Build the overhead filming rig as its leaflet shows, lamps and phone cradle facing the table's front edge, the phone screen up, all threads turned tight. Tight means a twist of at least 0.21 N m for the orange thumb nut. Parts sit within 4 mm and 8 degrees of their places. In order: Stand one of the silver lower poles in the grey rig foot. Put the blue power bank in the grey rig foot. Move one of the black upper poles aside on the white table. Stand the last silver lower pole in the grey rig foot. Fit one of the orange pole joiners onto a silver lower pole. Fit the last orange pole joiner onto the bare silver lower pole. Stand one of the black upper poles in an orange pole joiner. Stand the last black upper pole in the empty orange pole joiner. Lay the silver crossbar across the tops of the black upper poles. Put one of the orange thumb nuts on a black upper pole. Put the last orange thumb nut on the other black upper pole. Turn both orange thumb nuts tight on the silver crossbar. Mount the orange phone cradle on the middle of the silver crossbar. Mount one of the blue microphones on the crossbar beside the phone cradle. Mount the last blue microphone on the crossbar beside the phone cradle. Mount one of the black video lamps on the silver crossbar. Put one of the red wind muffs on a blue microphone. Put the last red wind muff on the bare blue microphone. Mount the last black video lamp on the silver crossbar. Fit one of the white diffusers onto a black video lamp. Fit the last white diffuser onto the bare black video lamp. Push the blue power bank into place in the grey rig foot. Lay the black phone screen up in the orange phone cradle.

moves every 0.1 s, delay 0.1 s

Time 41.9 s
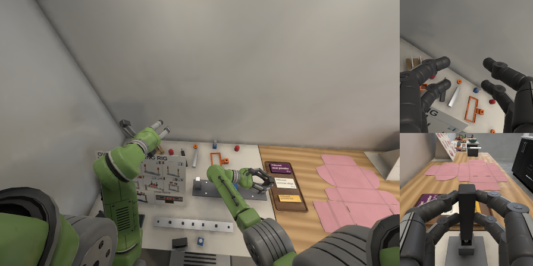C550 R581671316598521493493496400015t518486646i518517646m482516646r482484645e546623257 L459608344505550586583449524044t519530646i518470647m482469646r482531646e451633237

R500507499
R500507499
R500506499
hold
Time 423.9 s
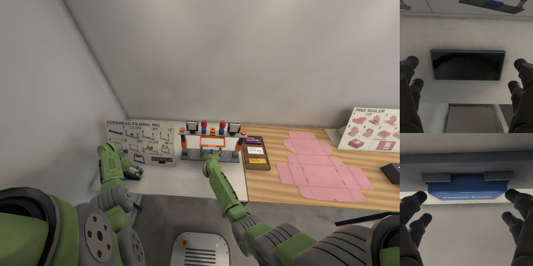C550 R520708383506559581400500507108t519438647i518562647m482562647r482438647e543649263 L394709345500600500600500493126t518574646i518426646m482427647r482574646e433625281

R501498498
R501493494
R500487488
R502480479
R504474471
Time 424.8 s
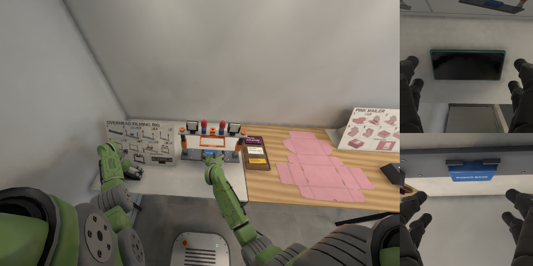C550 R522690364505559580400500507108t519438647i518562647m482562647r482438647e552651241 L394709345501600500600499493126t518574646i518426646m482427647r482574646e433625282

R511466457
R511466458
R512464462501502502500
R513462467501504506500t500503500i500499500m500497500r500502500
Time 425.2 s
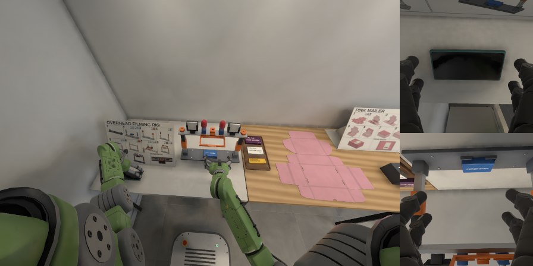C550 R526676346505559580400499507108t519438647i518562647m482562647r482438647e560648227 L394709345501600500600499493126t518574646i518426646m482427647r482574646e433625282

R516460474502508511500t500504500i500496500m500496500r500504500
R518457482503512516500
R520454491504516522500t500499500i500501500r500501500
R522453497504519527500t500505501i500492501m500490501r500509501
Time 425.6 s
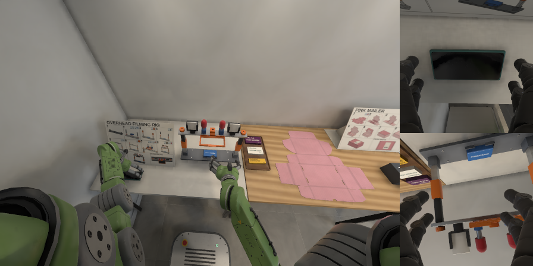C550 R532660337505558581403484517102t519441647i518560647m482559646r482441647e563646220 L393709345500600500600500493126t518574646i518426646m482427647r482574646e432625282

R523452500504520529500t500499500i500499500m500499500r500501500
R524451501504520529500t500504501i500493501m500493501r500507501
R523451501504520529500t500499499i500502499m500504500r500497499
R523450501505520530500
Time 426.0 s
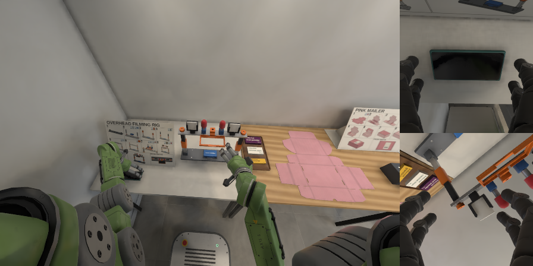C550 R543637337505555583431441543096t519443647i518556648m482554647r482446647e556646224 L394709345500600500600500493126t518574646i518426646m482427647r482574646e433625282

R524450502505520530500r500496499
R524452502504519529500
R520458501504516525500
R516466500503513520500
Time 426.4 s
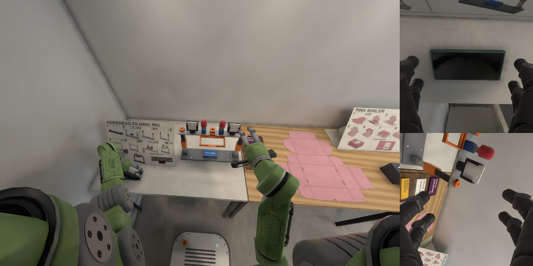C550 R551618338505552585472419551099t519442646i518558647m482557647r482443647e552646236 L394709345500600500600500493126t518574646i518426646m482427647r482574646e433625282

R512477499502509514500
R507486499501505509500
R504493499501503504500
hold
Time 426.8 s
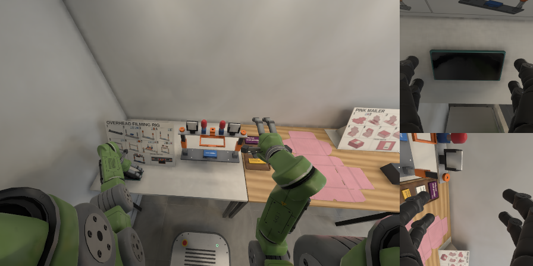C550 R556607338506550586500414551100t519442646i518558647m482557647r482442647e551643248 L393709345500600500600500493126t518574646i518426646m482427647r482574646e432625282

hold
hold
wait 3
R500500498
hold
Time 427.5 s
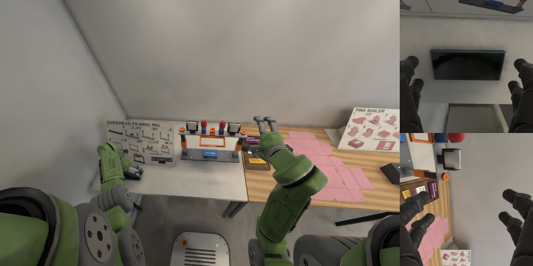C550 R557607338506550586500414550100t519442646i518558647m482557647r482442647e551644248 L393709345500600500600500493126t518574646i518426646m482427647r482574646e433625282

R501500499
hold
L501501499
L502507498
L502514497500500501500
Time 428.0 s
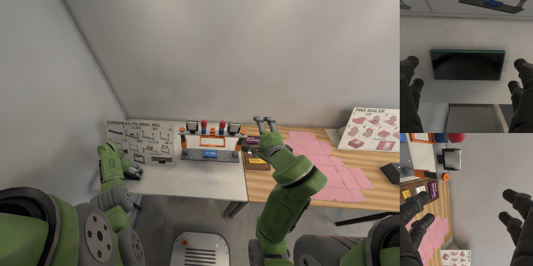C550 R557607338506550586500414550100t519442646i518558647m482557647r482442647e551644248 L394710345500600500600500493126t518574646i518426646m482427647r482574646e433625282

L502516498
L501515499
L500509499
L500502499
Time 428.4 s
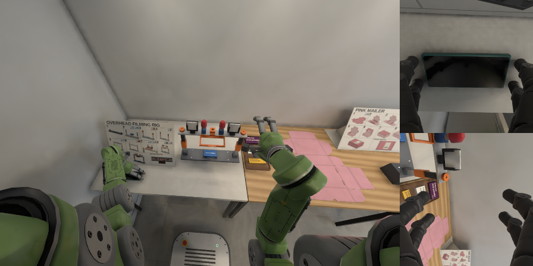C550 R557607338506550586500414550100t519442646i518558647m482557647r482442647e551644248 L394717344500600500600500493126t518574646i518426646m482426647r482574646e432627283

hold
Lt500496500i500503500m500503500r500496500
Lt500494500i500505500m500505500r500494500
Li500505500m500505500
Lt500495500i500505500m500505500r500494500
Lt500498500i500501500m500506500r500494500
Lt500490503i500517504m500516504r500483504
